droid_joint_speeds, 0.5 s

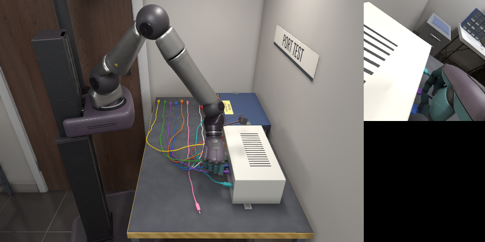R joints 49 48 18 103 101 -49 -42, 407 -363 50, 5 -3 -100, -33 -94 1, 0, tips 16 39 106, 19 54 107, 6 45 65, -10 40 59, -22 41 53. Torso joints 695. Base. Camera 103 -1018 710, 21 82 -52, 97 -26 -1

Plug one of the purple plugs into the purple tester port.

[0.03, -0.09, 0.02, 0.05, 0.06, -0.02, -0.03, 0.89, 0.000, -0.022, 0.005, -0.003, 0.015, 0.005, 0.000, 0.000, 0.011, 0.000, 0.000, 0.007, 0.000, -0.002, 0.007, 0.000, 0.000, 0.000, 0.000]
